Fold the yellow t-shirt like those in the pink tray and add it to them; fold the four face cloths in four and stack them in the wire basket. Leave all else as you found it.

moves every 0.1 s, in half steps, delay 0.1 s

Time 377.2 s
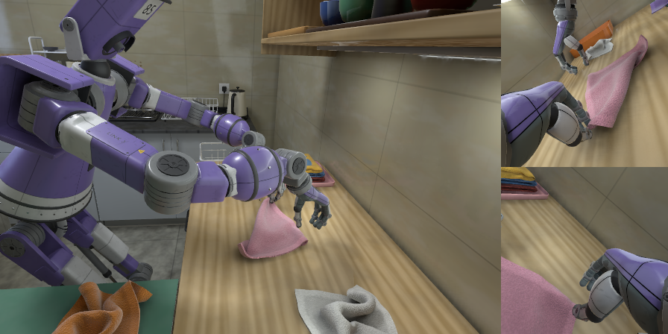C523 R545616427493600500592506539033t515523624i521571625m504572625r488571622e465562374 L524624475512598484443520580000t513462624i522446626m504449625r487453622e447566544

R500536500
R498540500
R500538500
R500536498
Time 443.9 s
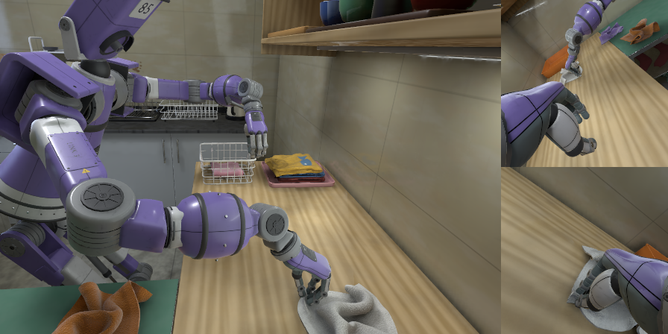C523 R538629375501600500600499500001t515536626i520552626m503552626r487547622e444565347 L505585485500600500474500596035t515478624i521428625m504428625r487428622e445546554

R502504498
R504504499m503488493
R504506499i497472485
R506506499
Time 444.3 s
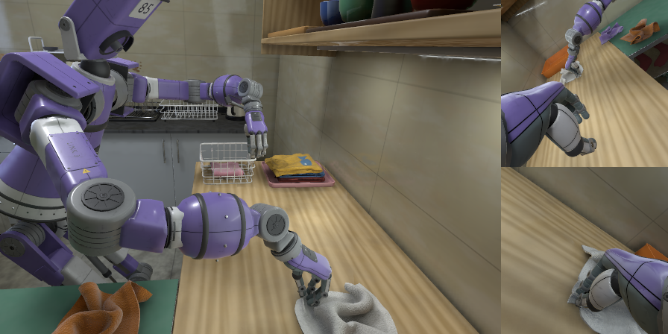C523 R538629375501600500600499500000t515537625i521551626m504550626r487547622e445565348 L505585485500600500474500596035t515478624i521428625m504428625r487428622e445546554

R506504499
R506504501
hold
R504506499
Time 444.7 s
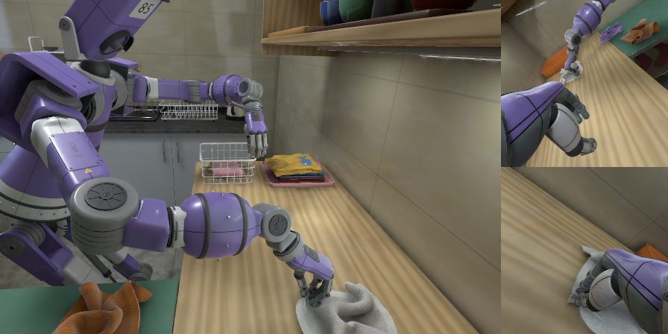C523 R539629375501600500600499500000t516537625i522551626m506550626r487547622e446565348 L505585485500600500474500596035t515478624i521428625m504428625r487428622e445546554

R504506499
R504504501500500500500
hold
hold
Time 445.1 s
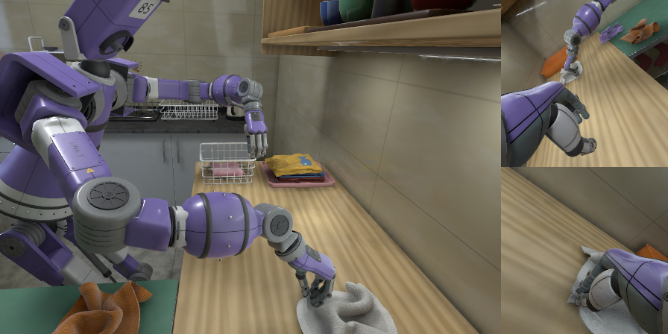C523 R540629375501600500600499500000t516537625i522551626m506550626r487547622e446565349 L505585485500600500474500596035t515478624i521428625m504428625r487428622e445546554

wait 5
R498498500500500498500
R496492501499500494500
R493486504500500490500
R489480508502500489500
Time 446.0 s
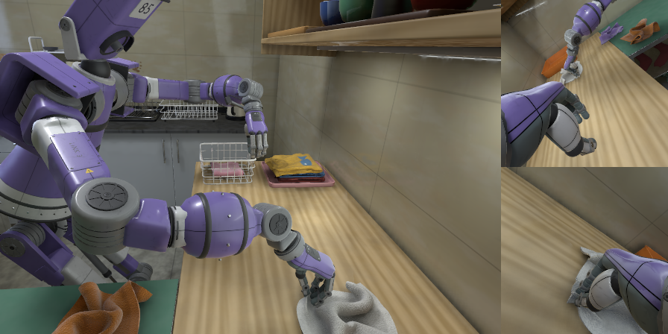C523 R540628375503600500600497500000t516537625i522551626m506550626r487547622e445565348 L505585485500600500474500596035t515478624i521428625m504428625r487428622e445546554

R482482514500500490500
R476488521500500492500
R472492524500500492500
R472496522501500494500
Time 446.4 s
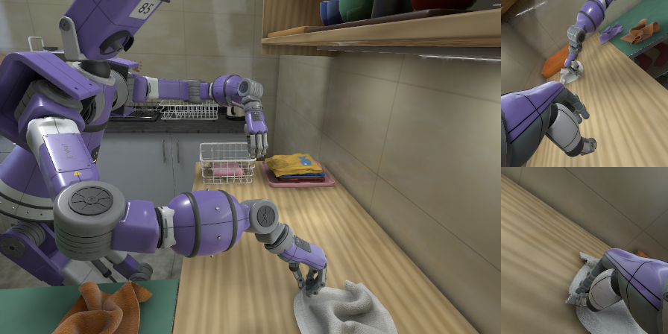C523 R537624378511599500599489500000t516537625i522551626m506550626r487547622e441565344 L505585485500600500474500596035t515478624i521428625m504428625r487428622e445546554

R477498519499500496500t505545475
R483500516500500498500
R491500508m499486492
hold
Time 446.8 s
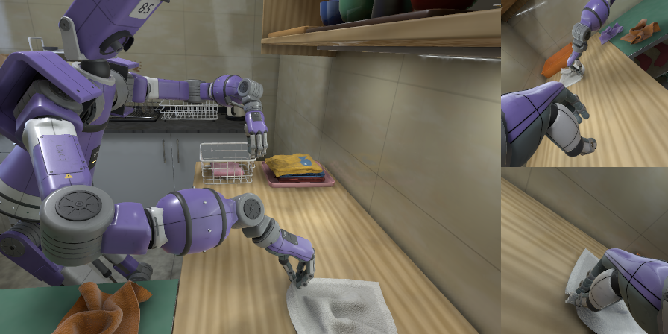C523 R531624383515599500599485500000t516537625i522552626m506550626r487547622e437566342 L505585485500600500474500596035t515478624i521428625m504428625r487428622e445546554

hold
hold
R500500508500498500500 L502500502500498500500r500501500
R497500517 L504502501t501492499i500504499m500502500
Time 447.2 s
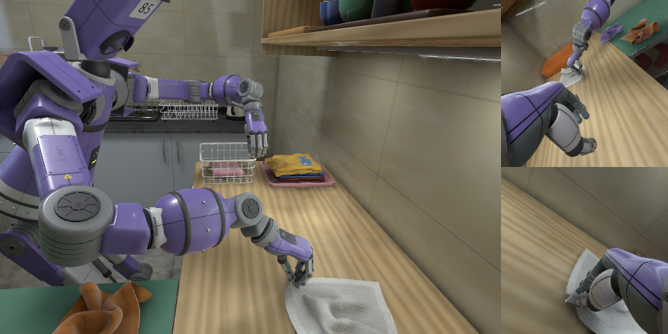C523 R531624382514599500599486500000t516537625i522552626m504550626r487547622e437566342 L505585485500600500473500596035t515478624i521428625m504428625r487428622e445546554

R497502525500496500500 L504504501t500498500i500502500
R496502529500496500500 L504504499t501492498i500505499
R495500536500494500500 L506504499500498500500t500503500i500499500
R494500542500494500500 L508506500t500503501
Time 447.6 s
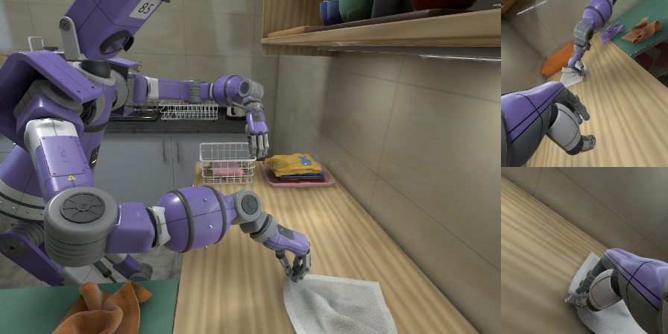C523 R531624388515599500599485503000t516537625i522552626m504550626r487547622e438567343 L506585485500600500473500596026t516472623i521432625m504430625r488429622e445546554

R489500547500494500500e510504510 L508506500500496500500i500498501
R486500554500492500500 L510506500
R485498556500492500500 L510506500500498500500
R481502559500492500500 L510508500500498500500
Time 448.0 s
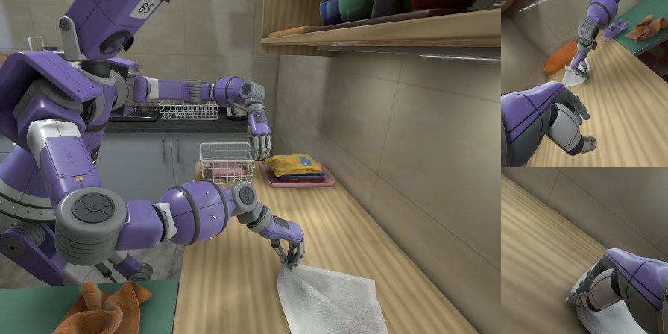C523 R528623398515599501599485508000t516537625i522552626m504550626r487547622e440568346 L508587485500600500470500596031t515476625i521430625m504430625r488429622e446547553

R477502560500490500500 L512508500500496500500
R476500556500490500500 L510508500500496500500
R472500556500490500500 L510508500
R472500554500490500500 L510506500500496500500
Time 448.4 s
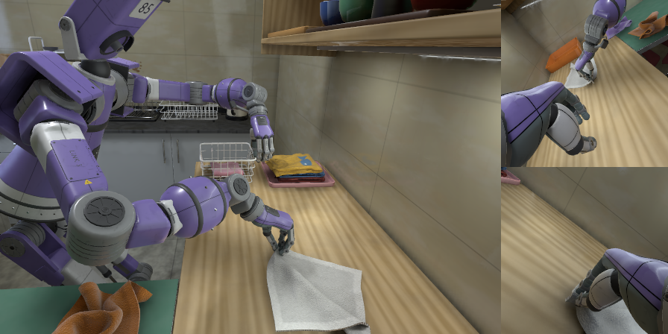C523 R523624411515599502598485515000t516537625i522552626m504550626r487547622e442572349 L510588485500600500468500595031t515476625i521430626m504430625r488429622e447548552

R472500554500488500500e509506513 L510506500
R470500555500486500500e509504513 L510508500500496498500
R468500553500486502500e507506513 L512508500
R465500552502486502500e507510513 L512506500500498500500
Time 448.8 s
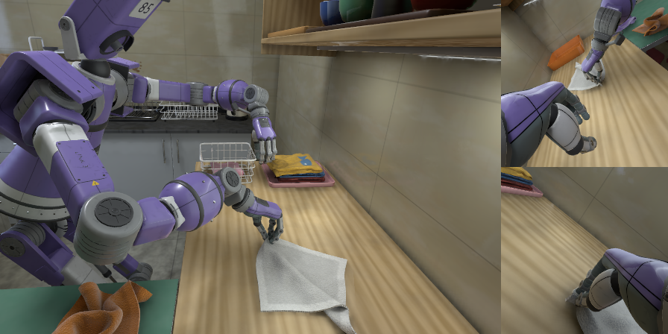C523 R517624423515599503596485524000t516537625i522552626m504550626r487547622e444573352 L513590485500600500466500594031t515476625i521430626m504430625r488429622e447548551

R463500550502484500500 L510508500500498500500
R461500549500482500500 L510508500500496500500
R456498543500482500500 L510506500500496500500
R448500537500482500500 L512508500500496500500e505494495
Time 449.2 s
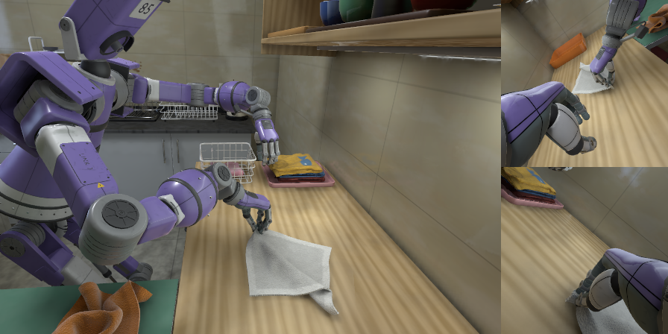C523 R509623433514599505593485535000t516537625i522552626m504550626r487547622e444576355 L515591485500600500464500593031t515476625i521430626m504430625r488429622e448549550

R443502521500482500500 L512508500
R440500508500482502500 L510506500500498500500
R441500499500484502500 L510508500500496500500
R444500497500486500500 L510506500
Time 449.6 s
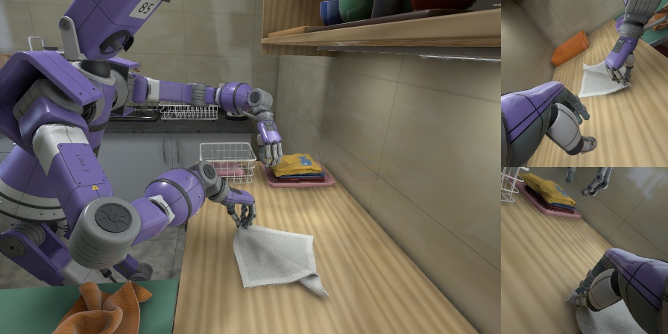C523 R497624437513599507587485546000t516537625i522552626m504549626r487547622e442576353 L517593485500600500462500592031t515476625i521430626m504430625r488429622e449548549

R448500496500488500500 L508506500500498500500
R456502494500490502500e484490479 L508504500500498500500
R462500491500492500500e486488480 L506504499
R468500492500494500500 L506504499500498500500
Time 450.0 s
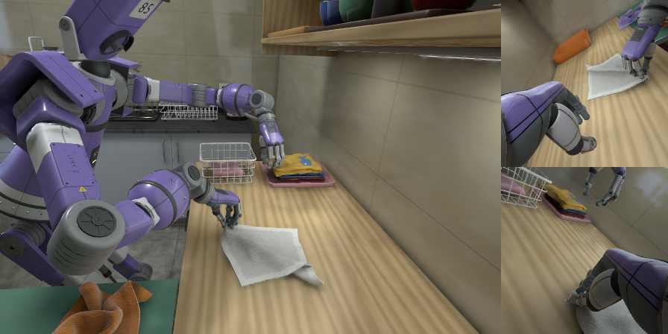C523 R486624436512599508583485553000t516537625i522552626m504549625r487547622e437575348 L519594485500600500460500592031t515476625i521430626m504430625r488429622e450549548

R474500493500496500500
R481500496500496502500 L504502501
R489500498
hold
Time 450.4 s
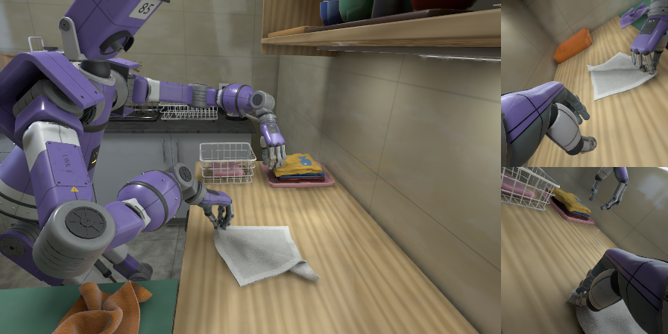C523 R481623435512599509582485556000t516537625i522552626m504549625r487547622e434574345 L520595485500600500460500591031t515476625i521430626m504430625r488429622e451549547

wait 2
L502500489t500498500i500501500r500501500
L504500479t500499500m500501500
L508502466r500501500
L510502455502502500500
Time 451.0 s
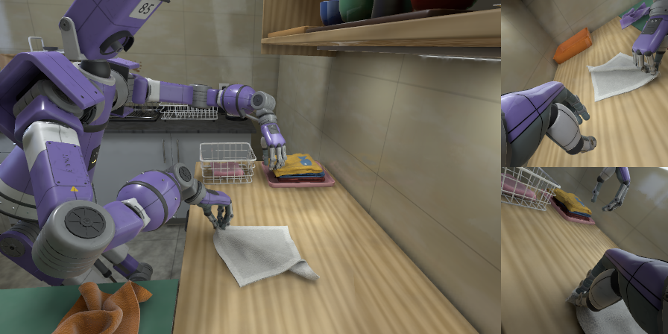C523 R481624435512599509582485556000t516537625i522552626m504549625r487547622e434573344 L521595483500600500459500591030t515475625i521431626m504430625r488430622e452550546

L512504445500504500500
L514506436500504500500
L513510432500504500500
L513512432500504498500e529498449
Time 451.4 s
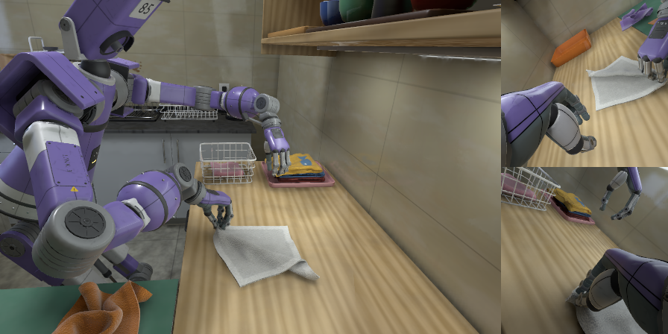C523 R481624435512599509582486556000t516537625i522552626m504549625r487547622e434573344 L523596472499600500462500592029t515475625i521431626m504431625r488430622e457550538

L515516432500504498500
L515518432500504500500
L513526432500504500500
L513530434500506500500
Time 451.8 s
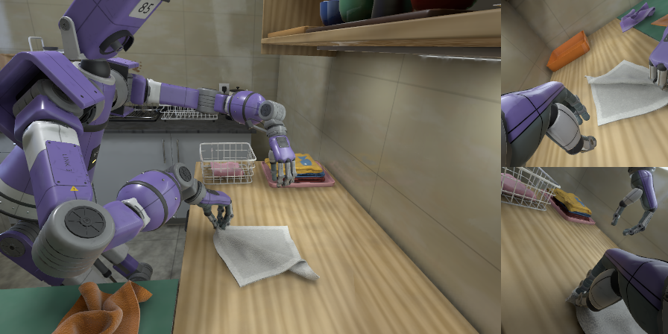C523 R481624435512599509582486556000t516537625i522552626m504549625r487547622e434573344 L526600455499600500465500594029t515475625i521431626m504431625r488430622e464552523

R500500500500500498500 L514538438500506498500
L513542442500506498500
L509550453500508500500
L507560462500508500500
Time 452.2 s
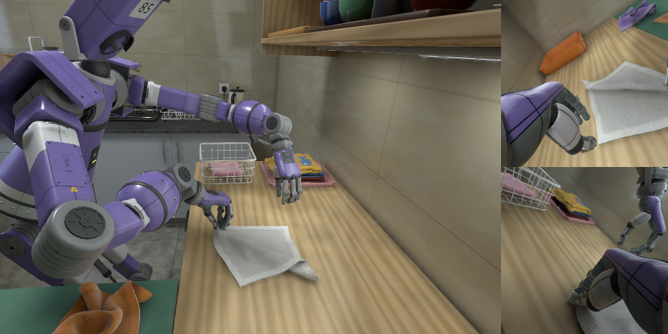C523 R481624435512599508582485556000t516537625i522552626m504549625r487547622e434574344 L529607444500600500468500595029t515475625i521431626m504431625r488430622e466555512

L506566476500506500500
L502566491
L500560500500502498500
L500548502
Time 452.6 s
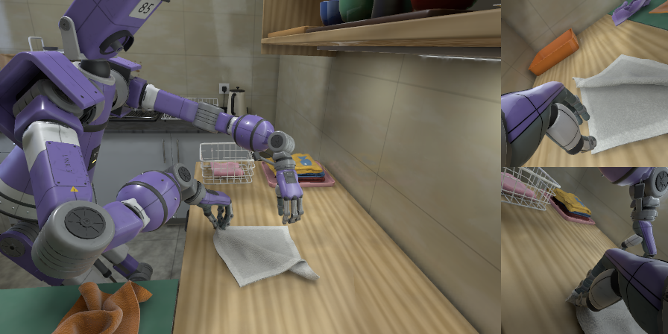C523 R481624435512599508582485556000t516537625i522552626m504549625r487547622e434574344 L530620438499600500473500596029t515475625i521431626m504431625r488430622e465561501

L500538500
L500528498
L500516500
hold
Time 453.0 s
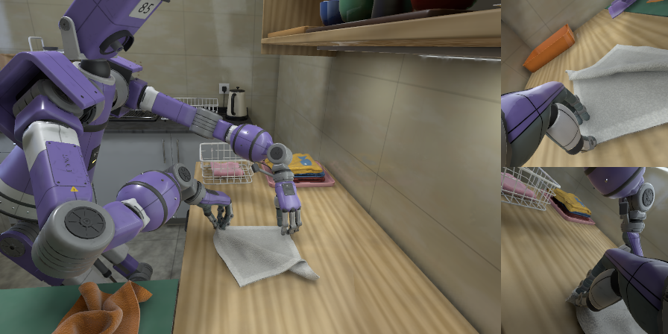C523 R481624435512599508582485556000t516537625i522552626m504549625r487547622e434574344 L530629438500600500473500596029t515475625i521431625m504431625r488430622e464565497

hold
Lt500497500i500503500m500502501r500503500
Lt500495500i500505500m500504501r500505500
Li500505500m500504500r500505500
Lt500494500i500506500m500505500r500505500
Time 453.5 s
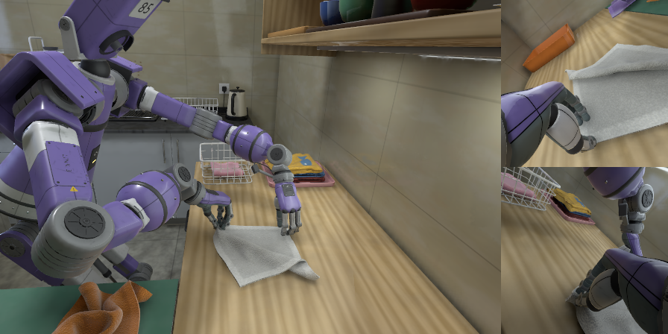C523 R481624435513599508582485556000t516537625i522552626m504549625r487547622e434574344 L530629438500600500473500596025t515474625i521434626m504433626r488433622e464565497

Lt500495500i500506500m500505500r500505500
Lt500495500i500506500m500505500r500505500
Lt500494500i500506500m500505500r500505500
Lt500494500i500507500m500505500r500505500
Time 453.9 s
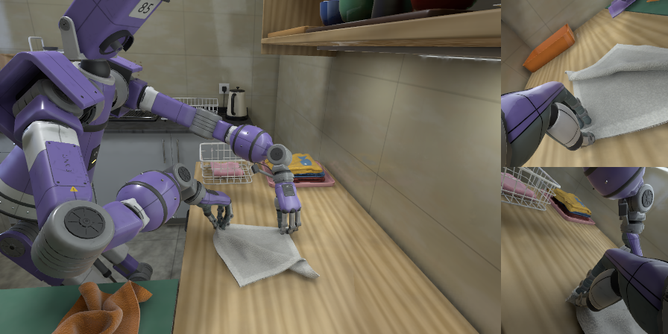C523 R481624435513599508582485556000t516537625i522552626m504549625r487547622e434574344 L530629438500600500473500596014t515469625i521440626m504439625r488439622e464565497

Lt500494499i500507499m500505500r500505500
Lt500493499i500508499m500505500r500505500
Li500507499m500505500r500505500
Lt500497500i500507498m500505500r500505500
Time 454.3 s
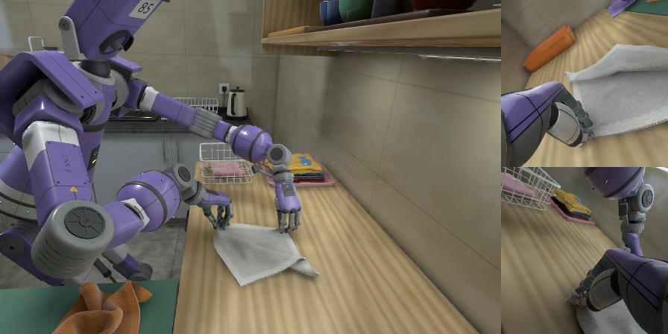C523 R481624435513599508582485556000t516537625i522552626m504549625r487547622e434574344 L530629438500600500473500596003t515464625i521447626m504446626r487446622e464565497

Lt500498499i499503499m500506500r500506500
Li499502499m500507499
Lt501480494i498511496m500505497
Lt504465485i498520491m501508494
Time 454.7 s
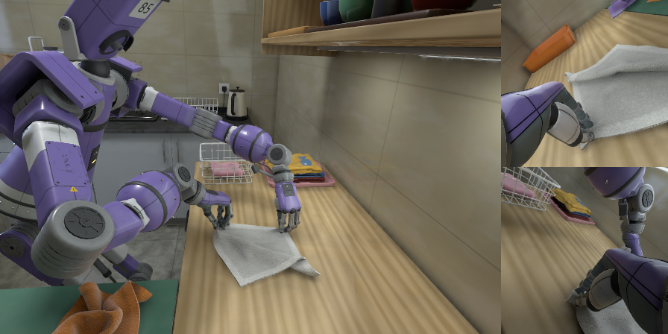C523 R481624435513599508582485556000t516537625i522552626m504549625r487547622e434574344 L530629438500600500473500596002t515466625i521448626m504450626r487452622e464565497

Lt506454475i497527486m501511492
Lm501513492
hold
Lm502512493
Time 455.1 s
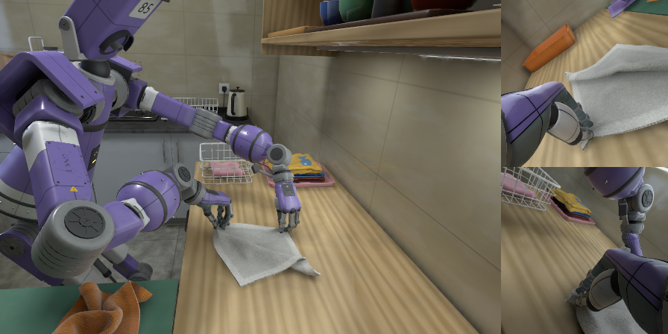C523 R481624435513599508582485556000t516537625i522552626m504549625r487547622e434574344 L530629438500600500473500596000t515462625i522448626m503449625r487453622e464565497

Lm501513493
hold
Lt506456475i496528485
hold
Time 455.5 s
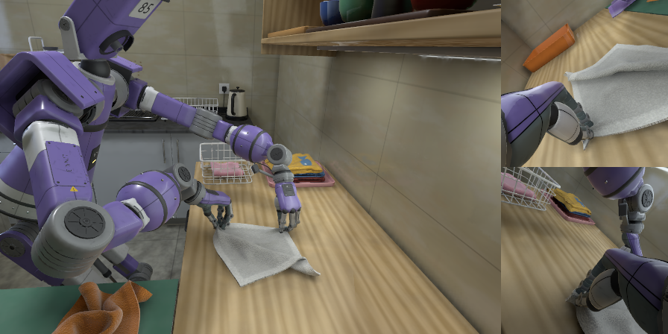C523 R481624435513599508582485556000t516537625i522552626m504549625r487547622e434574344 L530629438500600500473500596000t516462625i522448626m502451625r487453622e464565497

hold
L498494502
L496484503i496529485e505488517
L497478505e506484521
L499476504e504488520
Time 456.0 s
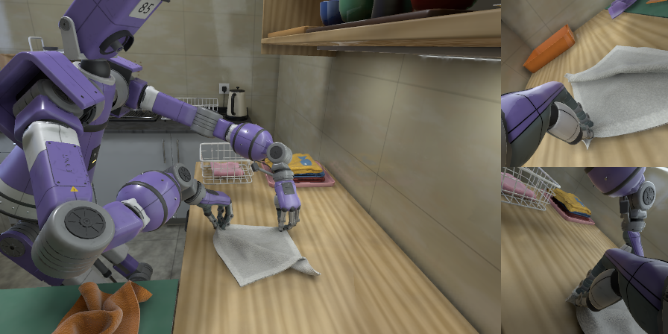C523 R481624435513599508582485556000t516537625i522552626m504549625r487547622e434574344 L530627439500600500473500596000t516462625i522447626m502451625r487453622e464564499

L497478505
L499476504
L499484504
hold
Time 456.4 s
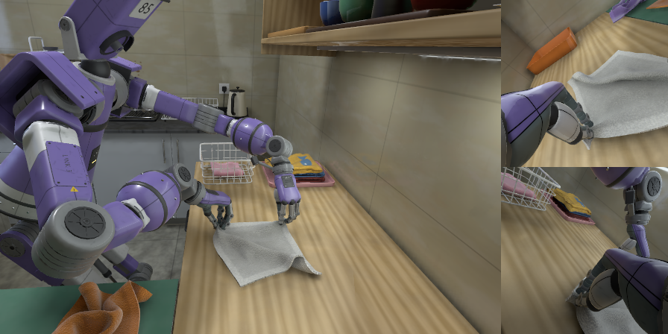C523 R481624435513599508582485556000t516537625i522552626m504549625r487547622e434574344 L529622440500600500473500596000t516462625i522447626m502451625r487453622e465562503

hold
hold
hold
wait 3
R500494498 L501492504500496500500
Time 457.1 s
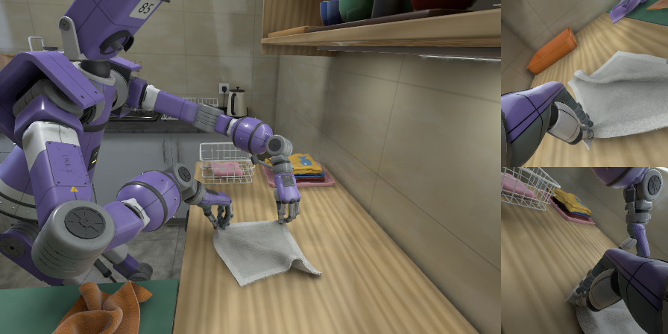C523 R481624435513599508582485556000t516537625i522552626m504549625r487547622e434574344 L529622440500600500473500596000t516462625i522447626m502451625r487453622e465561504

R501486496502498500500 L500484508498492500500
R501476494502496500500 L501478514496488501500
R500472492502496502500 L499474516496486501500
R502464489504494499500 L500466520494482499500
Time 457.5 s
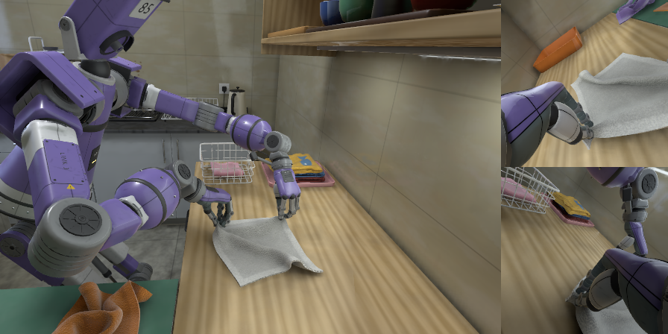C523 R481620434512599510581484557000t516537625i522552626m504549625r487547622e434572343 L529618442500600498467502594000t515462625i522448626m502451625r487453622e465561508

R502458487504494499500 L497458525494480499500
R502454487504492499500 L495452527492478500500
R503448485506492499500 L494450530490474500500
R505446483506492501500 L494450532490472500500e487474560
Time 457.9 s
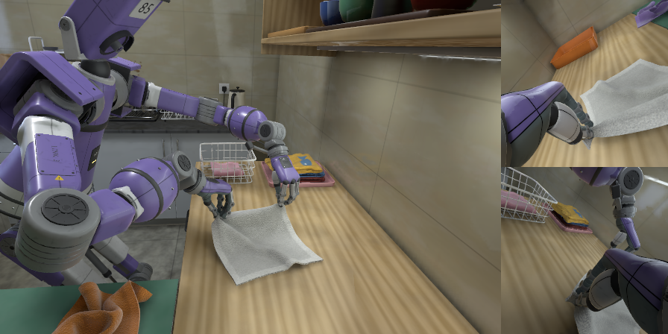C523 R482611432512598513577482561000t516537625i522552626m504549625r487547622e433565339 L528609447501600493453507588000t515462625i522448626m502450625r487453622e463558519

R505446483504492501500 L492448532492472502500
R508446480504490499500 L490446533494472501500t506456475
R512448479504488499500 L486448533496472501500
R516450478504488501500 L484450534496472501500
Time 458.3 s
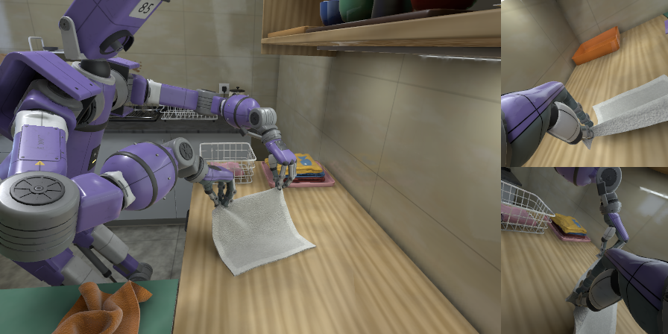C523 R484598427511598518573479566000t516537625i522552626m504549625r487547622e430555334 L526597454503599488434511574000t515462625i522448626m502450625r487453622e459551534

R520450478504488501500 L480448534496470501500
R522452477504488501500 L476448533496470501500
R522452479504488501500 L475448529496470499500
R525454481504488499500 L475452527496472499500
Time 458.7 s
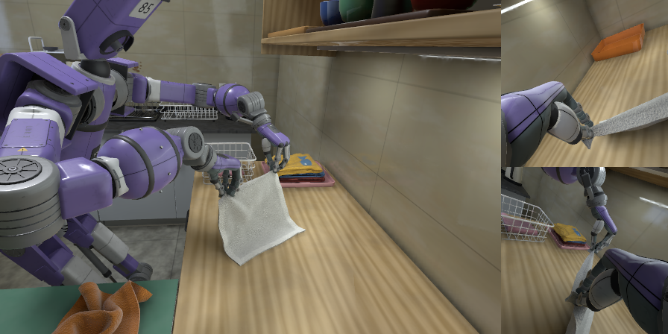C523 R487589423510597522567478571000t516537625i522552626m504549626r487547622e428549332 L522587460506599486421513560000t515462625i522447626m502450625r487453622e456547541

R527452480504488499500 L472450526496470501500
R527452484504488501500e508480500 L470452522496470503500
R528452486504486501500 L469454520496472503500e487474519
R528452488504484501500 L467456519497472505500e491472514
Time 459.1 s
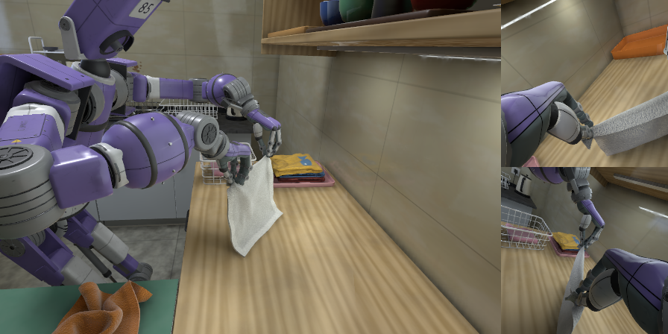C523 R493578420508596526560475576000t517538625i522552626m504549625r487547622e429545331 L516577465509598484410515541000t515461625i522447626m502450625r487453622e452544547

R527452491504482501500 L464456515497472507500e494474509
R527456493506482501500 L466462513497474507500e497478505
R525462493506484501500 L467466509499478504500
R521468494504486501500 L469472506499482504500
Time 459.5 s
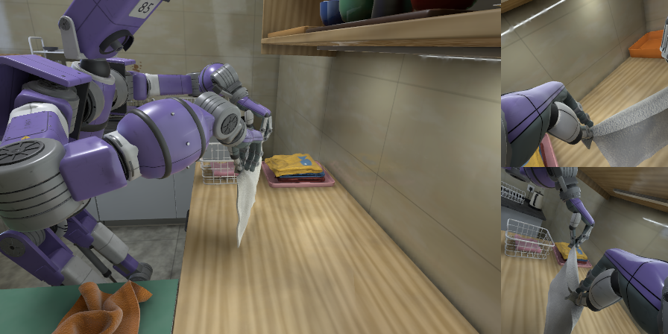C523 R499568418503595531549472582000t517538625i522553626m504549625r487547622e434544334 L508567469509598484403512520000t515461625i522448626m501450625r487453622e450537550

R518474497502488502500 L474476505499484504500
R514478499502492502500 L481482506498488502500
R510484500502494500500 L484486503500490502500
R506492499 L490492502
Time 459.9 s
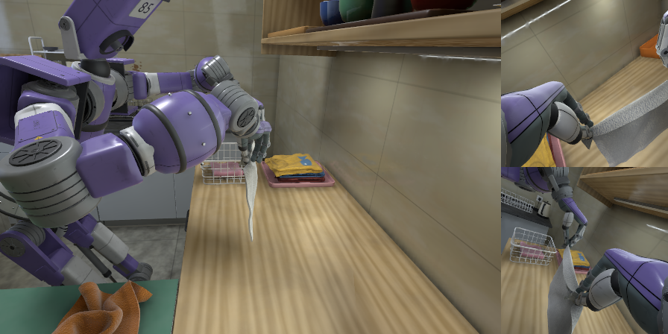C523 R502563418500594533544471585000t517538625i522553626m504549625r487547622e438544336 L503563470509598484401511511000t515461625i522448626m501450625r487453622e450536550

R502498498500498500500
hold
hold
hold
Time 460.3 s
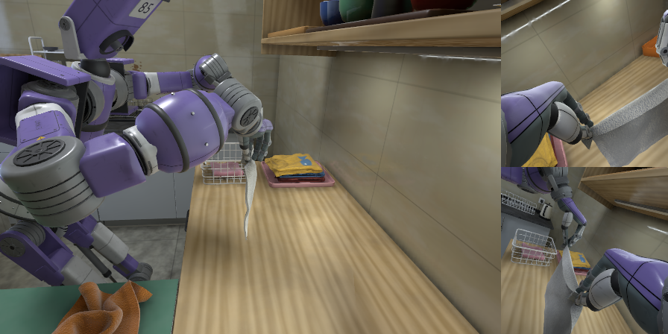C523 R503562418500594533543470585000t517538625i522553626m504549625r487547622e439544336 L503562470508598484401510510000t514461625i522448626m501450625r487453622e450535550

hold
hold
hold
hold
